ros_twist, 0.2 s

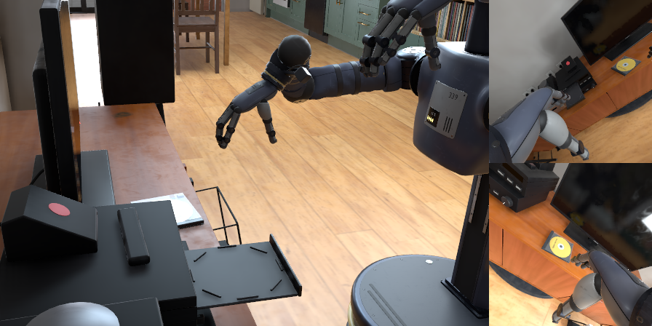R 610 -21 810, 0 0 -100, 100 0 0, 96, tips 15 -12 123, 21 106 124, 4 106 125, -13 107 122, -28 104 102. L 493 362 1068, 0 0 -100, -100 0 0, 96, tips 15 12 123, 21 -106 124, 4 -106 125, -12 -107 122, -28 -104 102. Camera 948 1064 1246, -27 -88 -40, -96 28 3

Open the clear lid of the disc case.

right_twist: {linear: {x: 0.001, y: 0.000, z: -0.035}, angular: {x: 0.00, y: 0.00, z: 0.00}}
right_gripper: {position: 0.096}
right_thumb: {thumb_x: 0.000, thumb_y: 0.000, thumb_z: 0.000}
right_index: {index_x: 0.000, index_y: 0.000, index_z: 0.000}
right_middle: {middle_x: 0.000, middle_y: 0.000, middle_z: 0.000}
right_ring: {ring_x: 0.000, ring_y: 0.000, ring_z: 0.000}
right_little: {little_x: 0.000, little_y: 0.000, little_z: 0.000}
left_twist: {linear: {x: 0.000, y: 0.000, z: 0.000}, angular: {x: 0.00, y: 0.00, z: 0.00}}
left_gripper: {position: 0.096}
left_thumb: {thumb_x: 0.000, thumb_y: 0.000, thumb_z: 0.000}
left_index: {index_x: 0.000, index_y: 0.000, index_z: 0.000}
left_middle: {middle_x: 0.000, middle_y: 0.000, middle_z: 0.000}
left_ring: {ring_x: 0.000, ring_y: 0.000, ring_z: 0.000}
left_little: {little_x: 0.000, little_y: 0.000, little_z: 0.000}
